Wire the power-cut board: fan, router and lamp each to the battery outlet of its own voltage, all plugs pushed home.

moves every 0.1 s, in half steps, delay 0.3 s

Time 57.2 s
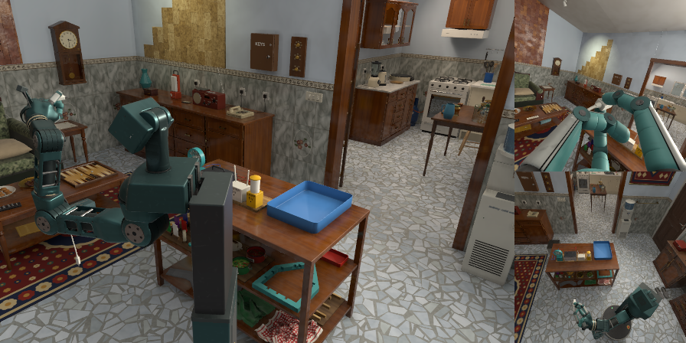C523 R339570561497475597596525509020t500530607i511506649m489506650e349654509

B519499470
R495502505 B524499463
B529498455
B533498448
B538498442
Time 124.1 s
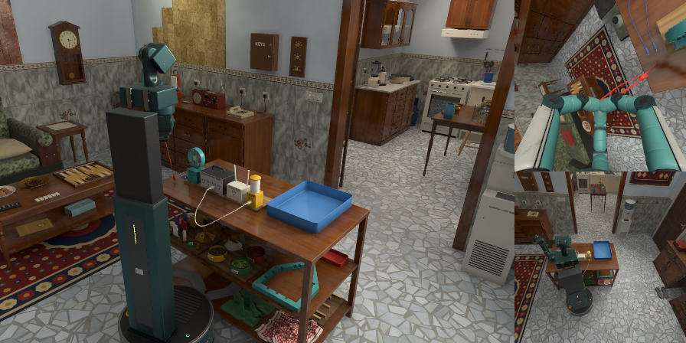C523 R363637820487581558479555419000t500492637i505503637m493504637e373664752

R534582455489518508500
R543584458487524508500
R547582459487528510500
R551580461487530510500
R553580460489534510500
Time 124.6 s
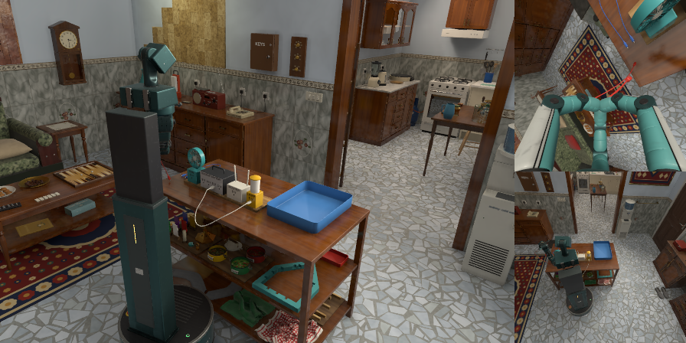C523 R370657806489585552464545418000t500492637i506503637m493504637e376680741

R555578460489536512500
R557578460487536512500
R557578460487536510500
R557578460489538510500
R557576460489540510500
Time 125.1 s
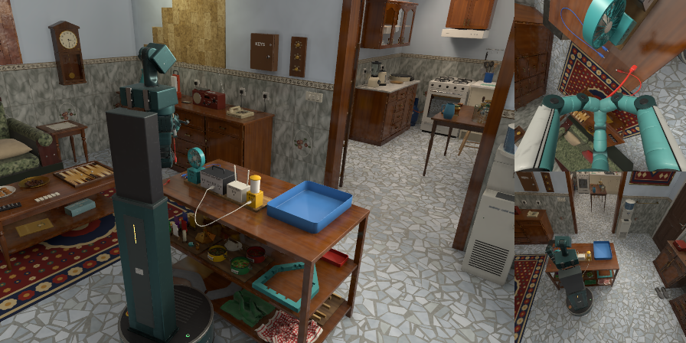C523 R385680794495589545435531431000t500492637i506503637m493504637e383692727

R559576460489540512500
R559576460489542510500
R559574458489542510500
R558572456489542508500
R558570454489542508500
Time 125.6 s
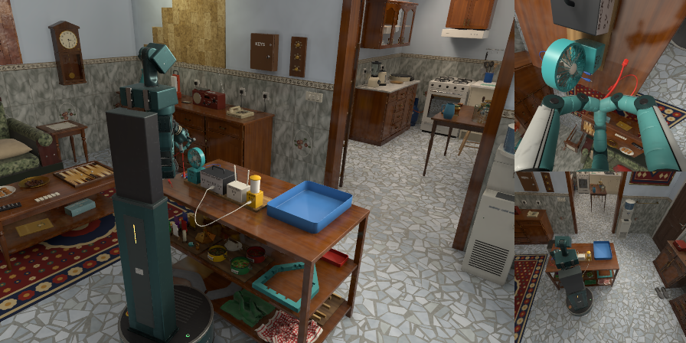C523 R399698784500593537414519453000t500492637i506503637m493504637e390700713

R558570452489544508500
R558570450489544508500
R558568450489542508500
R557566448489542508500
R557566446489542506500
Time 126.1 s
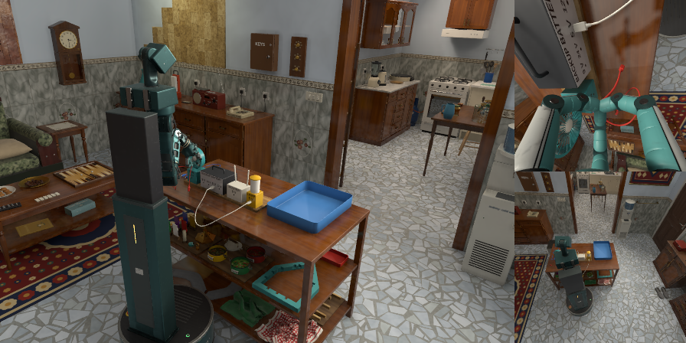C523 R415717772505596527401509489000t500492637i506503637m493504637e394704701

R557566446487540506500
R557566446487538506500
R553566446487536506500
R546562453489532506500m508495494
R539554462493526505500
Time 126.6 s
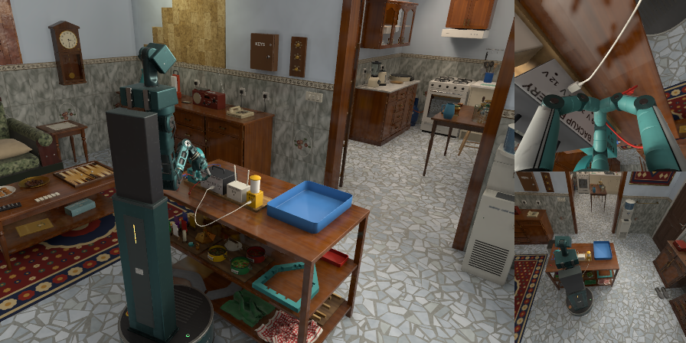C523 R430735758506599515403502526000t500492637i506503637m493504637e397705694

R534544467495522505500
R530536470494520503500
R528532472492518503500
R527532474493516505500
R523532479495514505500
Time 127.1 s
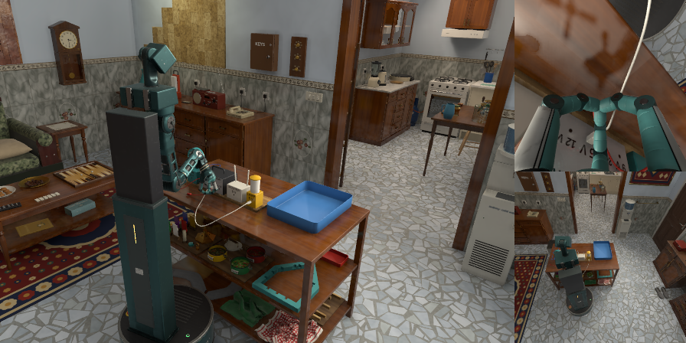C523 R441750746503600506413500549000t500492637i506503637m493504637e399706692

R518530483496512503500
R511522490
R505514495500504500500
hold
R500502500
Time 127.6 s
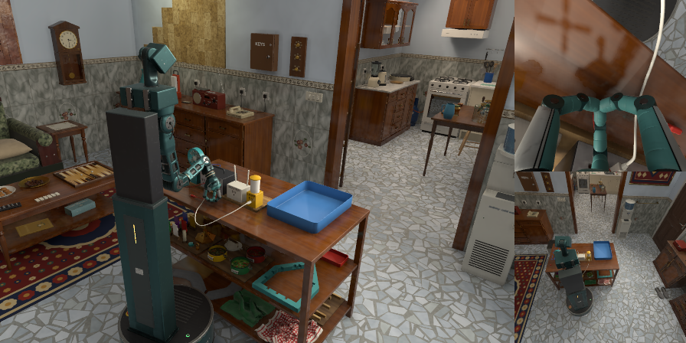C523 R447758740500600500420500560000t500492637i505503637m493504637e401705693

hold
hold
R497500490
R491500481
R486500470
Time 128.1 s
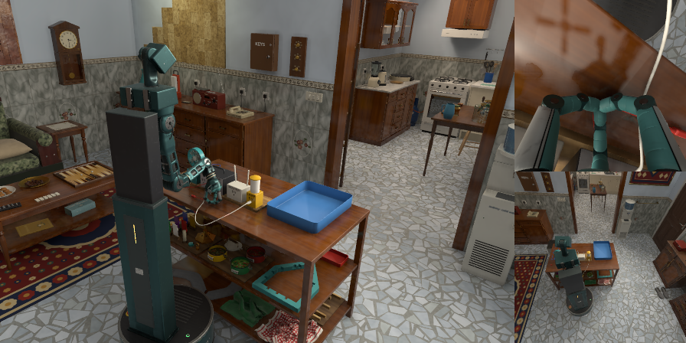C523 R447759740500600501421500561000t500492637i505503637m493504637e401705693

R483500464
R482500458
R484500460
R485500468
R489500477
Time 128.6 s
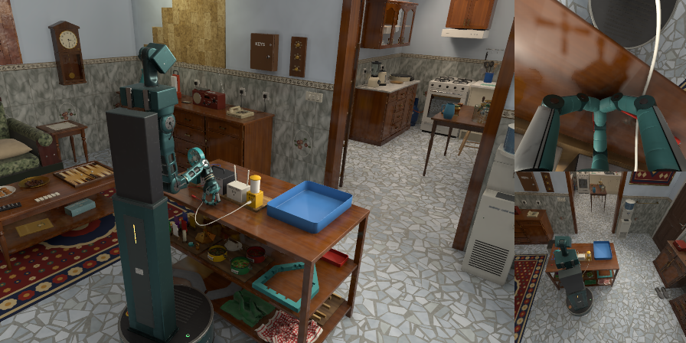C523 R444759732500600501421500561000t500492637i506503637m493504637e397706686

R494500489
hold
R500500500
hold
Rt500506496i494496495
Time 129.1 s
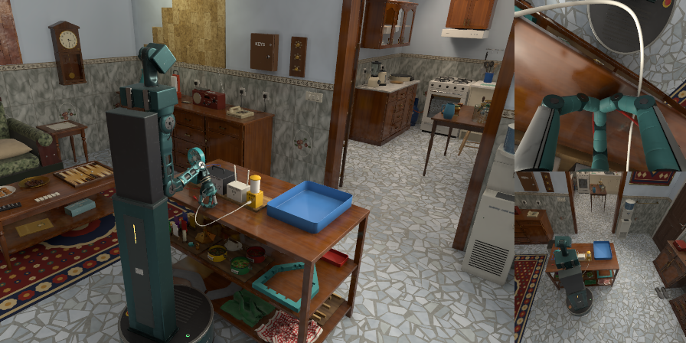C523 R441759727500600501421500561000t500492637i506503637m493504637e394706681

Rt500499500i501501500m500500499
R500498500t500482507i516509507m485509506
Rt500470509i527516509m474515509
R500498500t500472507i526515508m475515508
R500498500t500483503i517510504
R500496500t500491500
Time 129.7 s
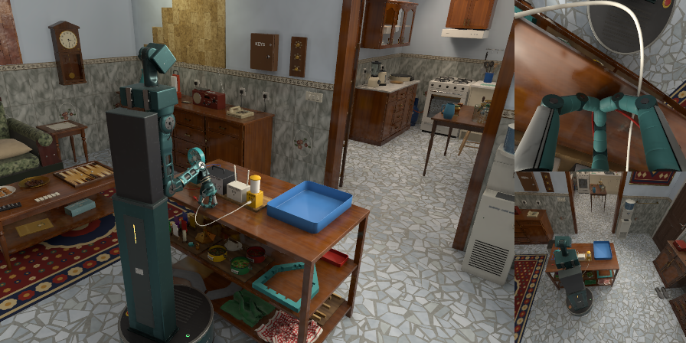C523 R441759727500600501421500561013t500484641i512507640m487507640e394706681

R500494500i504502501
R500488500
R500476500t500500501
R500466500t500501501
R500460500
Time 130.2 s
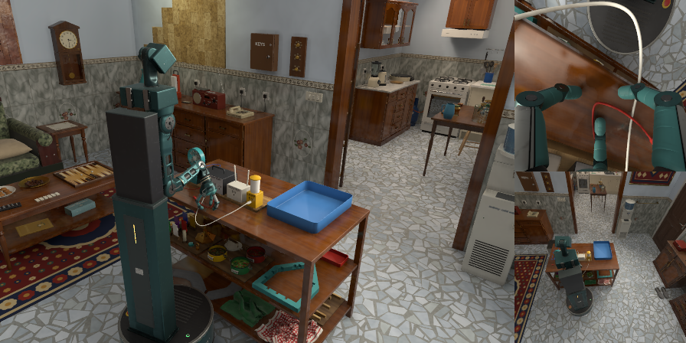C523 R441758727500600501421500561062t500460645i534520646m466519646e394706681

R500460500
R500460500502498498500
R500460500504496497500
R500466498504496497500
R500474498504496497500
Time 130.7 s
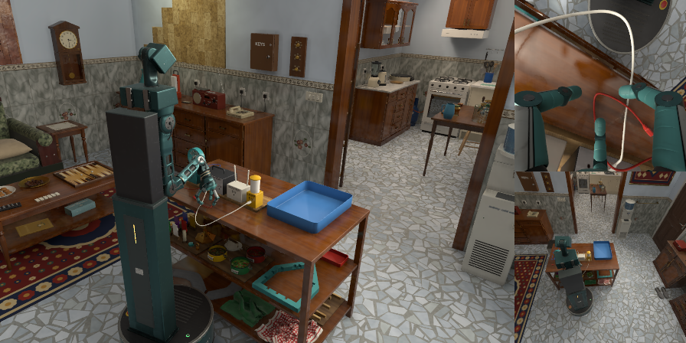C523 R441748727501600501420500561062t500461646i535520646m466520646e394706682

R500486500
R500494500502498500500
hold
hold
R488494514512500500500
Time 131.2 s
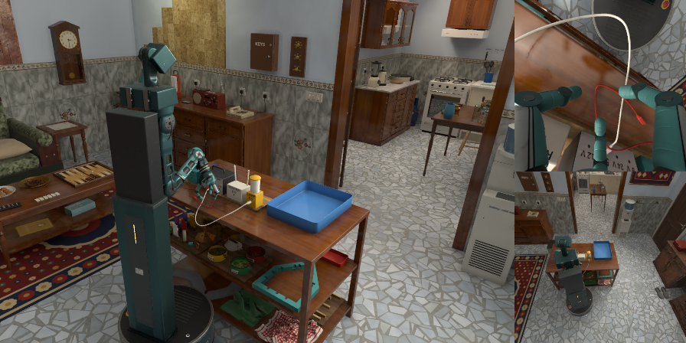C523 R441742727503600504419500558062t500461646i535520646m466520646e394706681

R476488528525500503500
R461484542538504509500
R453484551547510518500
R449492555546518528500
R451502557541524537500
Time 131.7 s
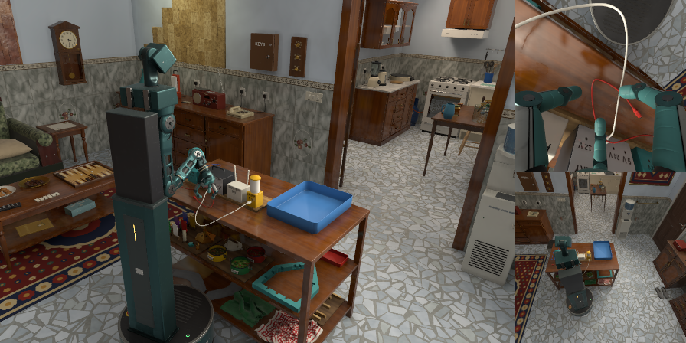C523 R438740731501599516419492558062t500461646i535520646m466520646e392706678

R451514557532528544500
R455524555525528547500
R462530546516526544500
R470534534509520537500
R483534521499512524500
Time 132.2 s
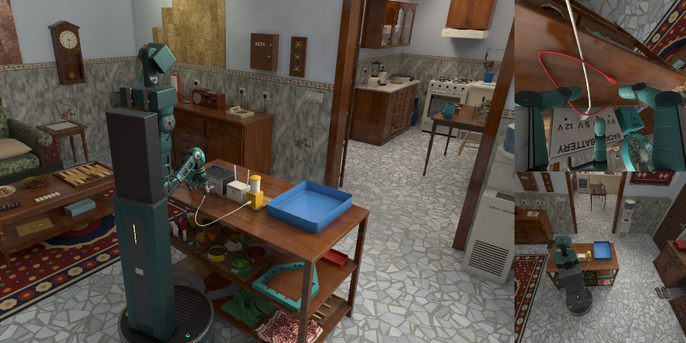C523 R424740747481584551440449562062t500461646i535520646m466520646e391706677

R491532509494504513500
R497520505
hold
R500500500498500500500
hold
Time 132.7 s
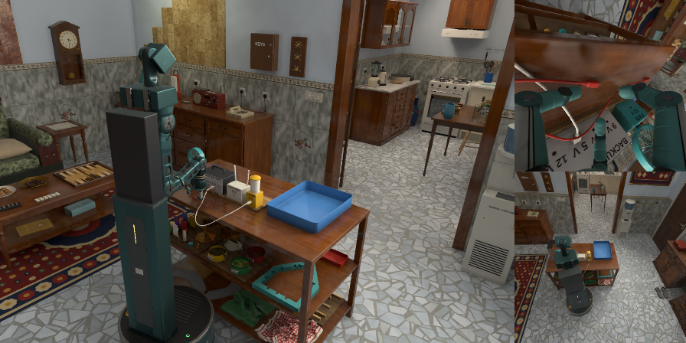C523 R418748754469576557463435567062t500461646i535520646m466520646e393706680

hold
Rt500496506i490494505m510494505
Rt500516507i488493505m512493505
Ri488493504m512493504
Rt500535491i491495502m508495503
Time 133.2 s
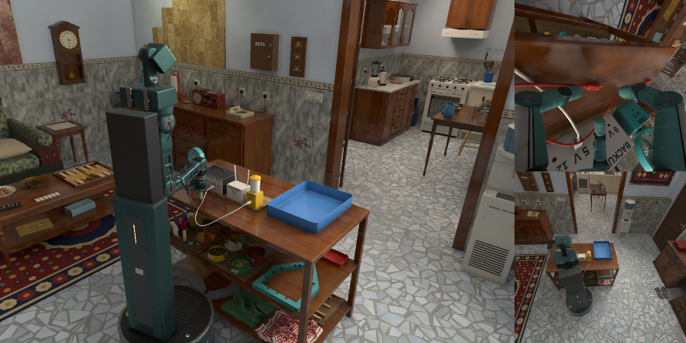C523 R418749754469577556463436567059t500459649i532518649m469518649e393706680

Rt500542474
Rt500539471m502499501
Rt500530473
Rt500522477
hold
